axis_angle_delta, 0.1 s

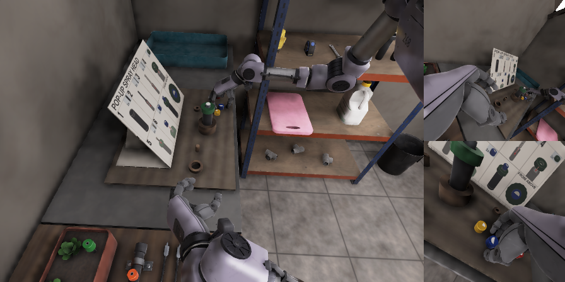R 479 -376 878, 0 0 -100, 98 17 0, 38, tips 15 20 124, 23 73 125, 5 73 125, -11 40 66, -27 38 60. L 430 192 1083, -23 -87 -43, -97 26 0, 53, tips 15 -13 125, 24 -80 126, 5 -81 125, -11 -40 66, -27 -38 59. Base. Camera 369 481 1563, 11 -68 -73, -98 -21 4

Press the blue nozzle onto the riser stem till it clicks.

right position: 0.1 0.1 0.0; rotation: -0.72 -0.70 0.02 0.1; gripper: 3.7; thumb: 0.0 0.0 -0.1; index: 0.0 0.0 0.0; middle: 0.0 0.0 0.0; ring: 0.0 0.0 0.0; little: 0.0 0.0 0.0
left position: 0.0 0.0 0.0; thumb: 0.0 0.0 0.0; index: 0.0 0.0 0.0; middle: 0.0 0.0 0.0; ring: 0.0 0.0 0.0; little: 0.0 0.0 0.0
base: 0.0 0.0 0.0
